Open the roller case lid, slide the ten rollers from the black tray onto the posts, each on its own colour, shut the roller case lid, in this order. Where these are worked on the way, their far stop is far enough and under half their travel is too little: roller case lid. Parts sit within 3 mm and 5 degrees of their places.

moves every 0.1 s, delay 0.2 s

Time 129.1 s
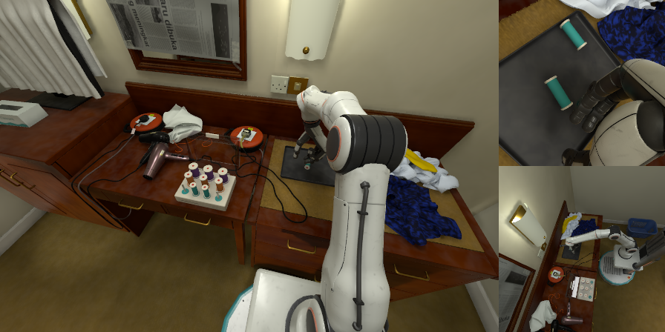C548 R560657412467594494594532492036t522538677i534595679m509595678r486557593l469556584e544555315 E513548

R511505510502511485500
R505502505501505492500
R500500502
hold
hold
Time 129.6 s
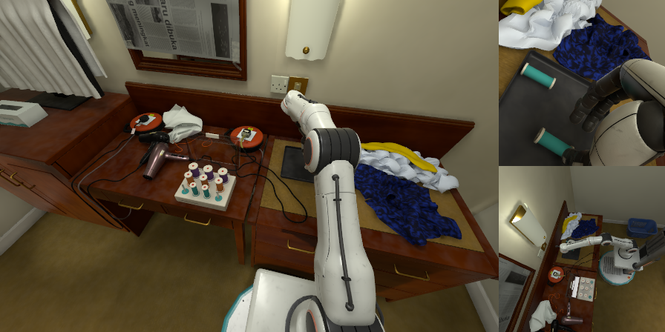C548 R573661419499600500592500460036t522538677i534595679m509595678r486557593l469556584e541571328 E513548

hold
hold
hold
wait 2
R499513499t500503500i500497499m500497500
R499525498500501500500t500503499m500499500l501500500
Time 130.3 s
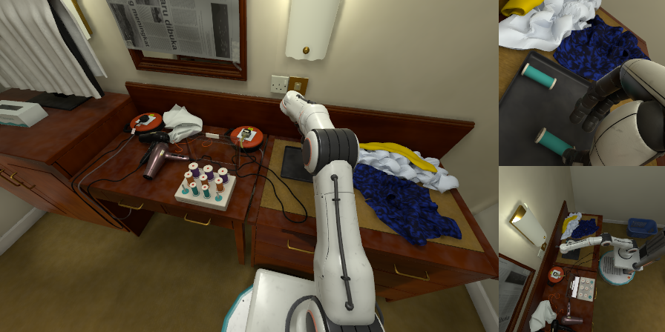C548 R572661420500600500592500461036t522538677i534595679m509595678r486557593l469556584e540571328 E513548

R500528498t500502500m500499500
R501520499501500500500t500502500
R500515498t500505499i499498499m500498499r500500498l500500498
R500513498t499501500i500500501m500499500r500500501l500500501
R500509499t500501500i500500501r500499500l500500501
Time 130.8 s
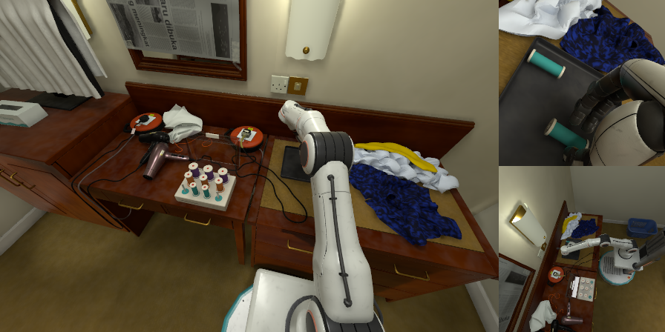C548 R572672420500600500592500460031t522540676i534592678m509593678r486557593l470556584e540575330 E513548

R501505500t500503500i500499500m500498500r500500498l500500498
R501502499t500499501i500499500m500500501r500500501l501500500
Rr500500501l500500501
Rt500496500i500501500m500501500
R500500499t499496500
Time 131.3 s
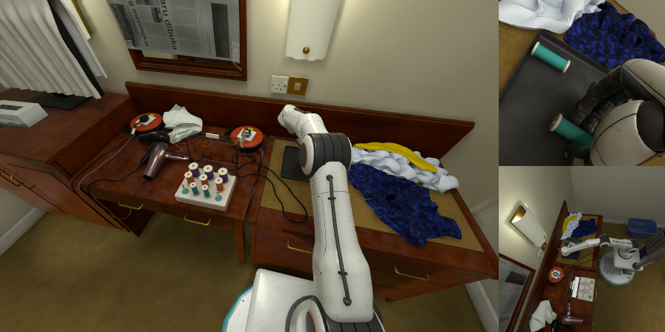C548 R572677420500600500592500460026t522544676i534591678m509591678r486557593l470556584e540576331 E513548

Rt499501500i500497500m500496500
Rt500503500i500496500
Ri500495500m500495500
Rt500504500i500495500m500494500
Ri500495500m500495500
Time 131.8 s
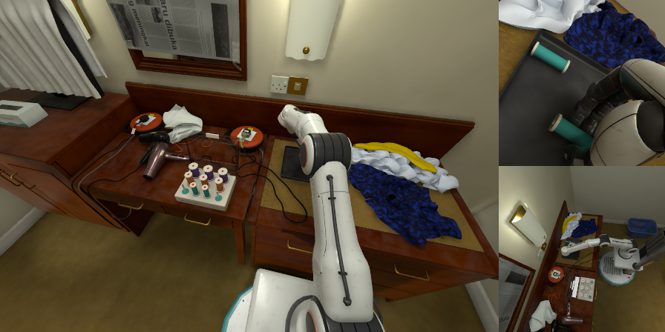C548 R572677420500600500592500460024t521543676i534588678m509588678r486557594l469556585e540576331 E513548

Rt500504500i500495500m500495500
Rt500502499i500499499m500499499
Rt500506498i499498499m500498498r500500498l501500498
Rt501510497i499497498m500496497r500500496l501501496
Ri499496499r500500496
R501499499r500500496l501501496
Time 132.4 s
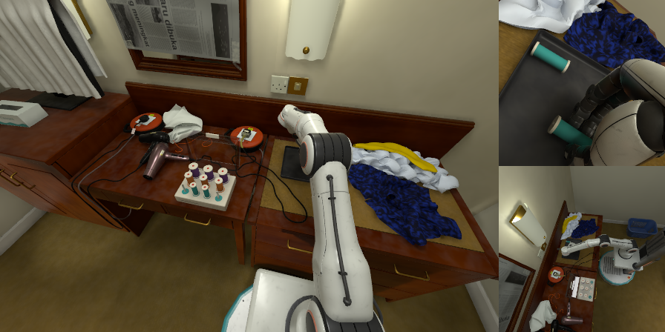C548 R572677420500600500592500460018t522545676i534584678m509584678r486557593l470556584e540576331 E513548

R501495499m499496499r500500496l501501497
R500489499r500500496l501501497
R496477497499498499500r500501496l500501497
R489468494497494498500r500501496l500500497
R476464487493487497500r499501496l500501497
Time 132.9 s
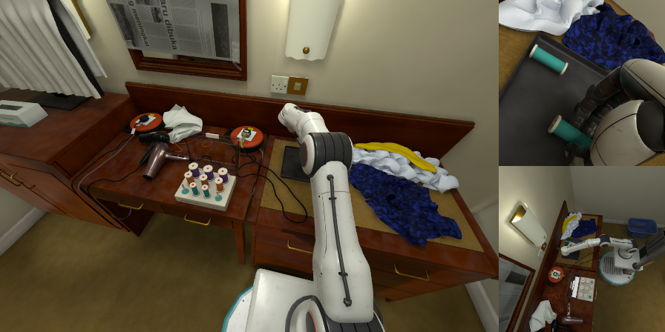C548 R572674419500600500592500461017t522546676i534584678m509584678r486557586l470558578e540575331 E513548

R463467480489480495500
R452471475487474493500t500509498r499501497l500501497
R445475471485471491500
R441476469484469490500r500502498
R440478469484468489500
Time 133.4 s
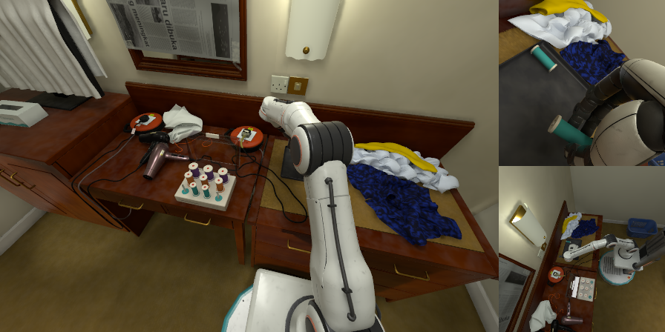C548 R554657409512598485599487496017t522546676i534584678m509584678r486558581l469559573e531562321 E513548

R440480470484467488500
R439482470485467487500r499502499
R438483471486467486500
R436484472486467485500
R436487474487468484500
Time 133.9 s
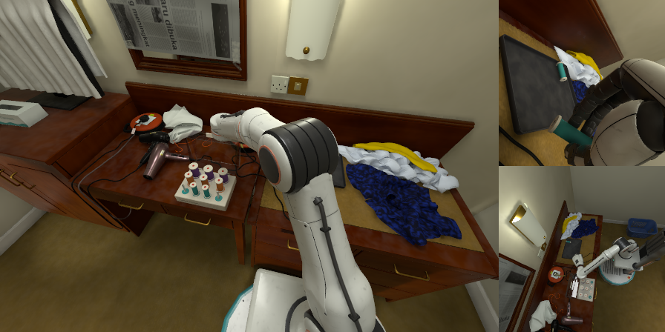C548 R523645393548585477576473559017t521546676i534584678m509584678r486560579l469559572e515550305 E513548

R436489475488469483500
R435491476489469482500
R434493478490470482500
R434495481492472481500
R434497483493473480500
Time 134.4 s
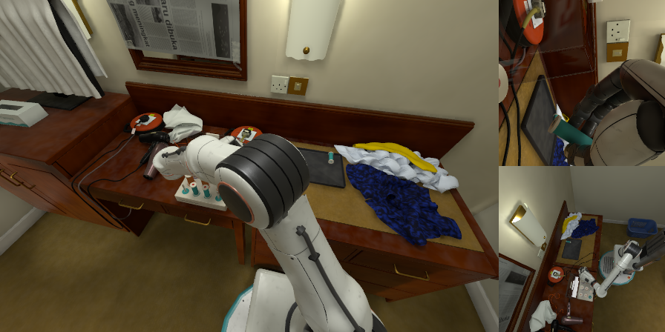C548 R488637381581559501517475595017t521546676i534584678m509584678r485561579l469559572e500548291 E513548

R434500484495475480500
R434501486497477480500
R435502489499479480500
R435503490500480481500
R442503491501483483500
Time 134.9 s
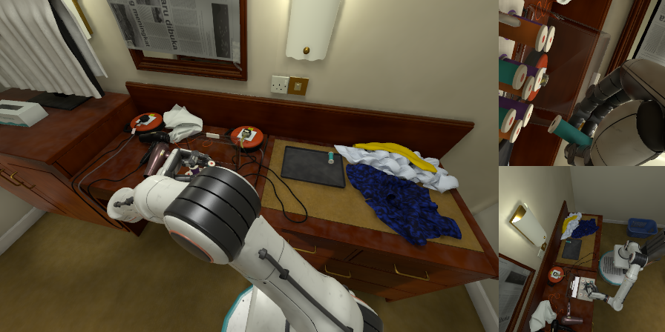C548 R452634374589525538464488592017t521546676i534584678m509584678r485561579l469559572e485555282 E513548

R451503493502486486500
R465503496502491490500
R481502499501495495500
R493500501500497498500
hold
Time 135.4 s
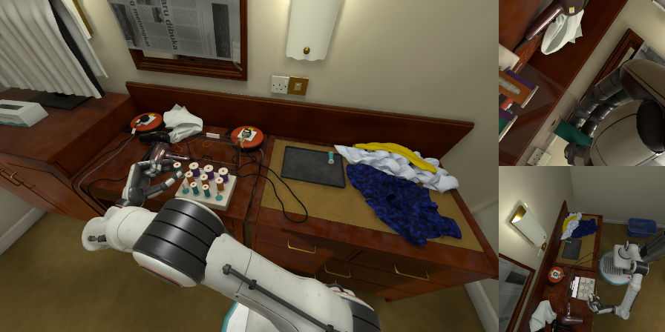C548 R426634371581501559441499581017t521546676i534584678m509584678r485561579l469559572e472567278 E513548

hold
hold
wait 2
R502500500
hold
hold
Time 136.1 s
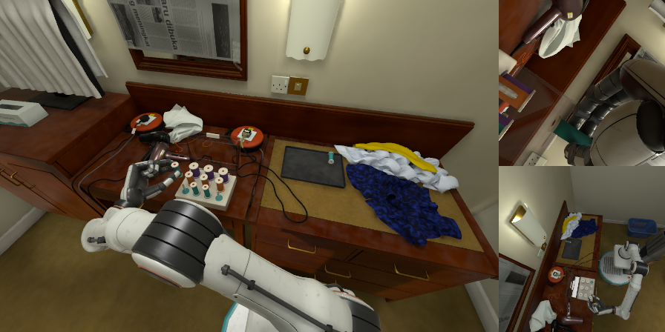C548 R424634371579500561439500579017t521546676i534584678m509584678r485561579l469559572e472568278 E513548

hold
R500510500
R500521500
R500526500
R499524499
R500519499
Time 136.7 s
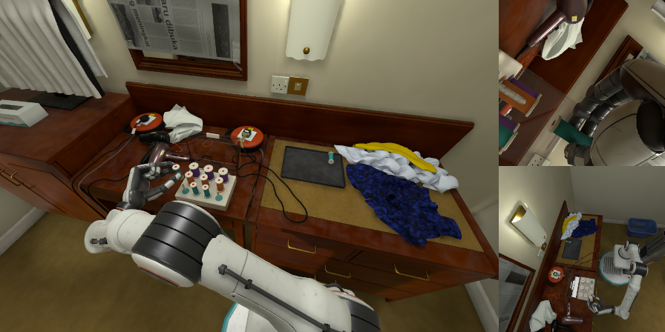C548 R424639371579500561439500579017t521546676i534584678m509584678r485561579l469559572e470571278 E513548

R501513499
R501508500
R501507500
R501506500
R501506500
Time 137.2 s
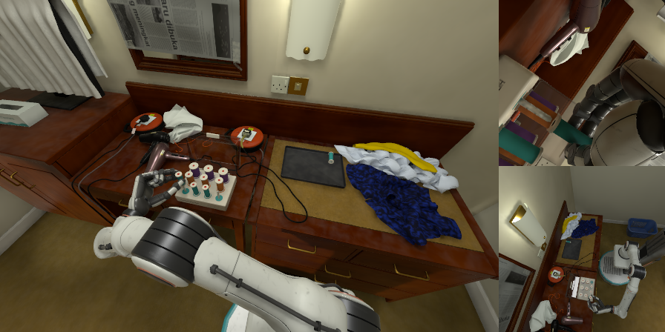C548 R423648371579500561439500579017t521546676i534584678m509584678r485561579l469559572e467577279 E513548

R501506500
R501506500
R501504499
R501501499
hold
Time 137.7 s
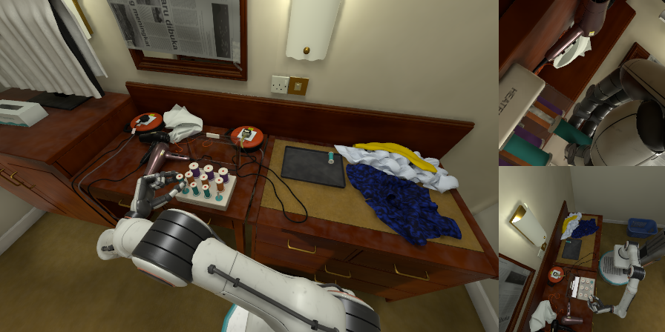C548 R423652371579500561439500579017t521546676i534584678m509584678r485561579l469559572e466579280 E513548

hold
R501506500
R501512500
R501515500
R501514500
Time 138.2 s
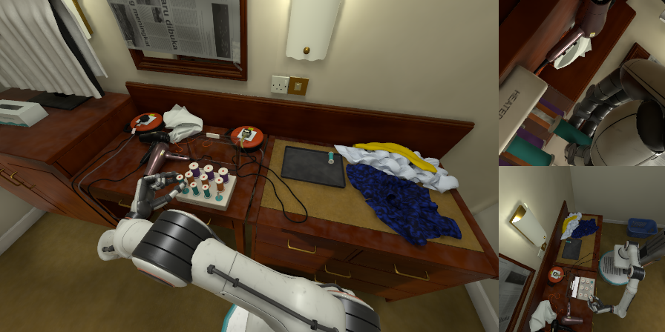C548 R423654371579500561439500579017t521546676i534585678m509584678r485561579l469559572e465580280 E513548

R502514499
R502511499
R501506499
hold
hold
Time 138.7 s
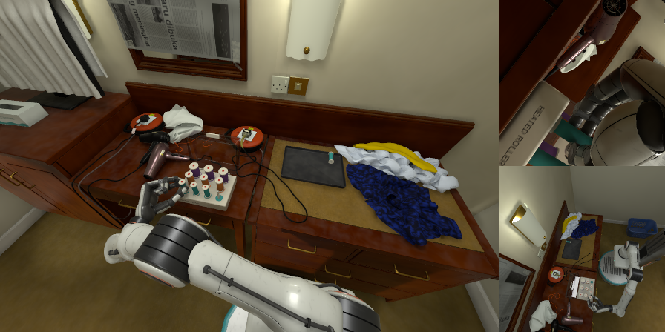C548 R423662371579500561439500579017t521547676i534585678m509585678r485561579l469559572e463585281 E513548

Rt501506499m500496499
Rt500502500i500499500m500499500
Rt500499500i500501500m500501500l500500501
Rt500499500i500501500l500500501
Rt500498500i500502500m500502500l501500500
Rt500497500i500502500m500502500l501500500
R501499500t500496500i500504500m500504500
Rt500498500i500504500m500504500r500499502l500499502
Rm500503499r500500505
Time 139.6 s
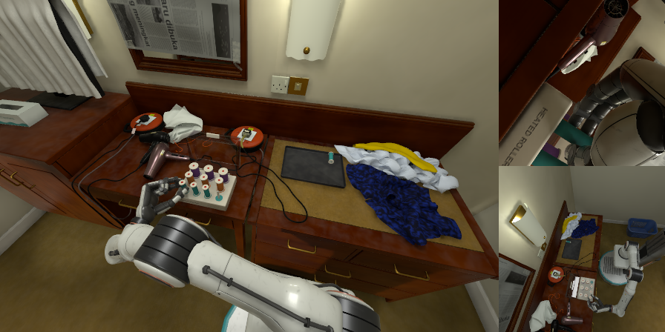C548 R423662371579500561439500579022t521544676i534588678m509587679r485561579l469559573e463586281 E513548

Rt501500500r500498505l501497507
Rr500497509l501499504
hold
Rr500501505l502498504
R499496499r500500503
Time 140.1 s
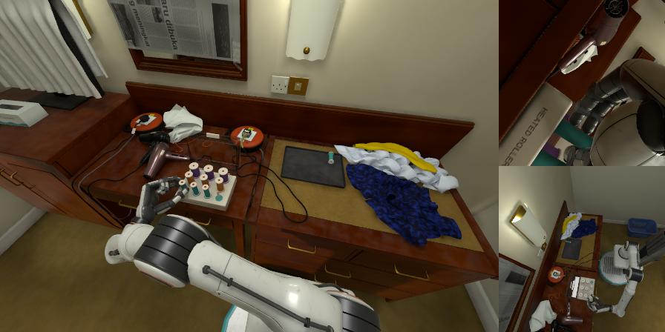C548 R423662371579500561439500579028t521542676i534592678m509591678r485559586l469556578e463586281 E513548

R497491497r500500503l501498504
R492480493l500500502
R491471490500501501500l500501502
R498464492500503503500
R511462497499505504500r500499501
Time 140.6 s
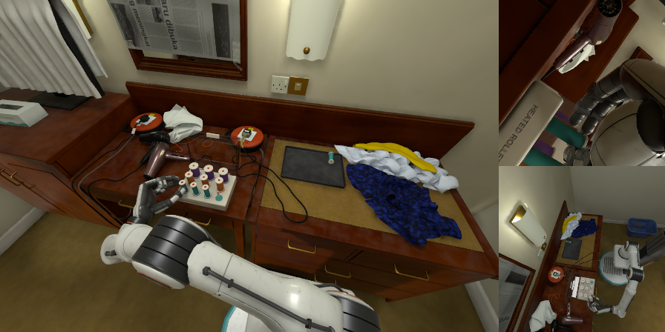C548 R421658370579500561439500579029t521542676i534592678m509591678r486558593l470554583e463584279 E513548

R531465504497508507500
R548471509497511511500
R558475512498514513500
R563477512498516513500
R566480512499517514500
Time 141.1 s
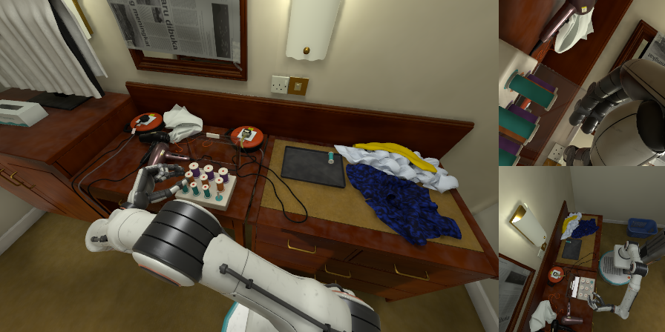C548 R432641369585511552448496586029t521542676i534592678m509591678r486557594l470555584e473567279 E513548

R567481512500518515500
R566484513501519515500
R567486514502520515500
R568489515503521515500
R568491517504523516500
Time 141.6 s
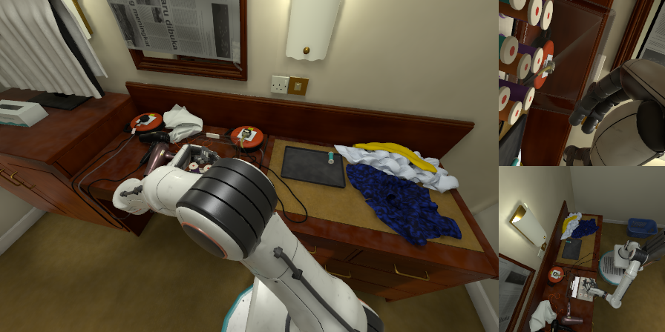C548 R467631375590537524479488597029t521542676i534592678m509591678r486557594l470555584e492549283 E513548

R568494519506525515500
R567497521507525514500
R567501524508525514500
R566504526508526514500
R566507527509526513500
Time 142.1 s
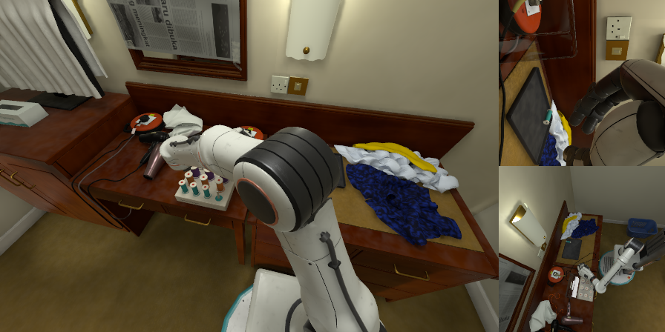C548 R503629382578562491527480594029t521542676i534592678m509591678r486557594l470555584e508543288 E513548

R564509528510526511500
R564512530511526510500
R563515531512524510500
R563516531512524509500
R560517531512523508500
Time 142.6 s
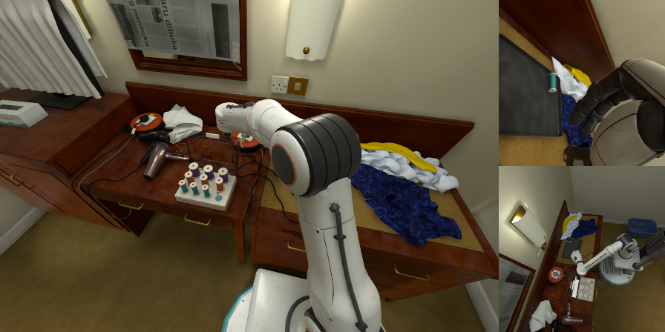C548 R536635396550582470573480566029t521542676i534592678m509591678r486557594l470555584e520547302 E513548

R559519532513522508500
R559521531514521507500
R559521531514520507500
R559522531515520506500
R558522529516519505500
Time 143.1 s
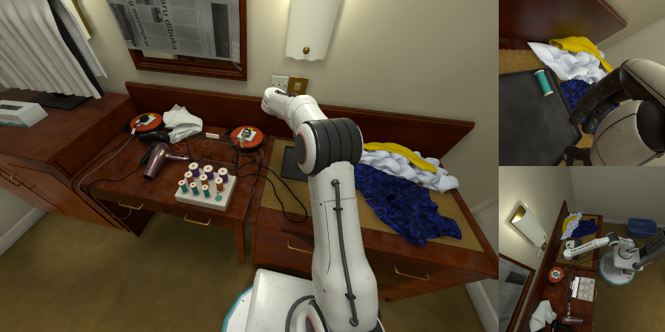C548 R567645414521594474596485523029t521542676i534592678m509591678r486557594l470555584e533559319 E513548

R557523528516518505500
R554522525515517505500
R546519520513514504500
R532512513510509502500
R519506507507505500500
